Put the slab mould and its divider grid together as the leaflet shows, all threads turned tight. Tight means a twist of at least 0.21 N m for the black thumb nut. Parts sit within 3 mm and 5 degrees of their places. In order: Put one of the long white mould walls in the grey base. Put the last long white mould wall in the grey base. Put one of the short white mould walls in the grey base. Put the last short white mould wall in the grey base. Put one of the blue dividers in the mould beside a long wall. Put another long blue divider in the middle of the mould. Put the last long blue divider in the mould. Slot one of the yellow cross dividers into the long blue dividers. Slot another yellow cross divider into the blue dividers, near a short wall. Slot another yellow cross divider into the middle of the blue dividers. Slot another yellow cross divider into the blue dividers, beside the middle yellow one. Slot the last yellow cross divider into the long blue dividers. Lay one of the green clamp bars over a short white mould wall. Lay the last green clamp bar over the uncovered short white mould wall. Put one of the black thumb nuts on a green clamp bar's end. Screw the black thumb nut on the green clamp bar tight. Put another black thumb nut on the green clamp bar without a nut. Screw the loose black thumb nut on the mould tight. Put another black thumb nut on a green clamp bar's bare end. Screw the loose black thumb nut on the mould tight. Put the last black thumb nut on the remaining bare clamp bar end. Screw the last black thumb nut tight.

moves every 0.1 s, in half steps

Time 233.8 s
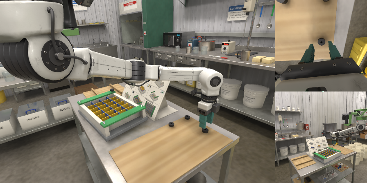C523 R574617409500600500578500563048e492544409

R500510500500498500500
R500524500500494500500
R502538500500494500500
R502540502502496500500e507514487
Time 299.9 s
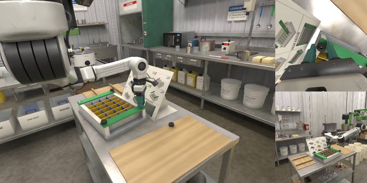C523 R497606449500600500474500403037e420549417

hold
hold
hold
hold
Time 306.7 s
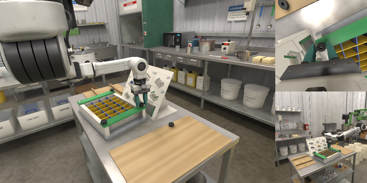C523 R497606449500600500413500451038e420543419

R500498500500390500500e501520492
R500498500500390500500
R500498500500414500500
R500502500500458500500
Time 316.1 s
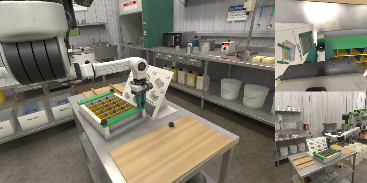C523 R497606448500600500423500437028e420544419

R500500502500610500500
R500500502500610500500
R500500502502610500500e499476508
R500500502502610500500
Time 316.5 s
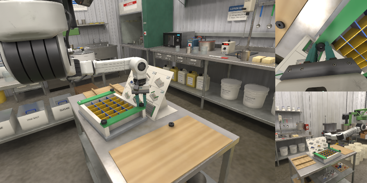C523 R497606448500600500401500512028e420539421

R500500502500610500500
R500500502500610500500e500480506
R500500500500610500500
R500500500500610500500e500480506
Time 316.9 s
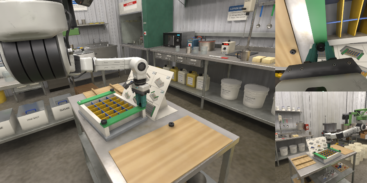C523 R497606448500600500440500580028e420535422

R500500500500610498500
R500500500500610498500e502482506
R500500500500610500500
R500500500500610500500
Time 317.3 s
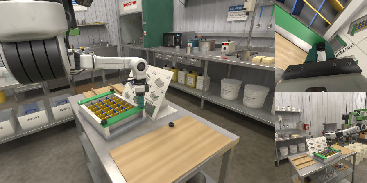C523 R497606448500600500506500600028e420531423

R500500500500610500500e502486504
R500500500500610500500
R500500500500610500500
R500500500500610500500e502486504
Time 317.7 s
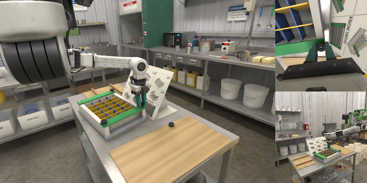C523 R497606449500600500582500557028e420529424

R500500500500610500500
R500500500500610500500
R500500500500610500500e500486502
R500500500500610500500
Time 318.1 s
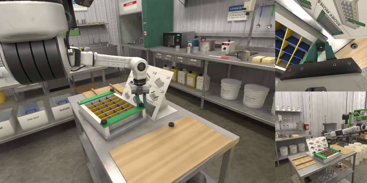C523 R497606449500600500598500480028e421526425

R500500500500610500500
R500500500500586500500
R500500500500544500500
hold
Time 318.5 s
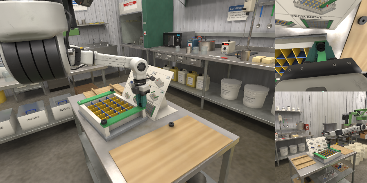C523 R497606449500600500571500429028e421526425

hold
hold
R500500500500500500510
hold
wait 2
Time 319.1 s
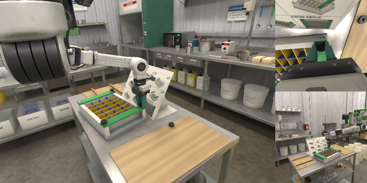C523 R497606449500600500570500429033e421526425

hold
hold
R500500500500476500500e498494500
R500500500500432500500
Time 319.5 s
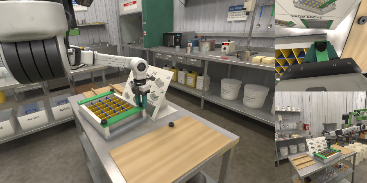C523 R497607449500600500574500433038e421525425

R500498500500402500500
R500500500500392500500e498508498
R500498500500390500500
R500500498500390500500
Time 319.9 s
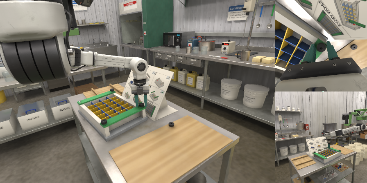C523 R497606449500600500600500502038e421527425

R500500498500390500500e500510498
R500500500500390500500
R500498500500390500500
R498500500500390500500e500510498
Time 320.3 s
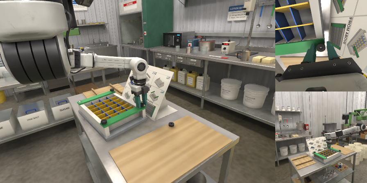C523 R497606449500600500567500574038e420530424

R500500500500390502500
R500498500500390502500
R500498498500390500500e498514496
R500500498500390500500
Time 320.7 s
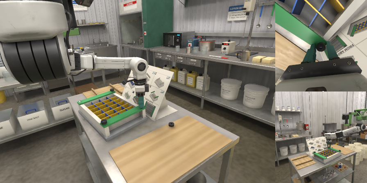C523 R497606449500600500493500600038e420532423

R500500500500390500500
R500500500500390500500e500514496
R500498500500390500500
R500500500500392500500
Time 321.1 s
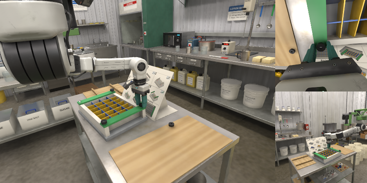C523 R497606449500600500423500564038e420536422

R500500500500390500500e500518494
R500500500500390500500
R500500500500390500500
R500500498500390500500e500520494
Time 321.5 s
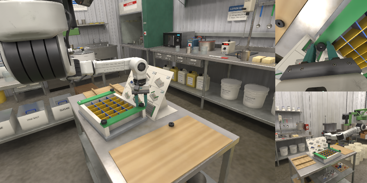C523 R497607449500600500401500489038e420541420

R500498498500390500500
R500498500500390500500
R500500500500390500500e503522492
R500500500500390500500
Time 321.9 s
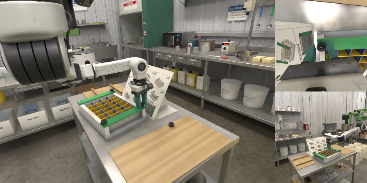C523 R497606449500600500439500421038e420545419

R500500500500414500500
R498500500500458500500
hold
R500498500
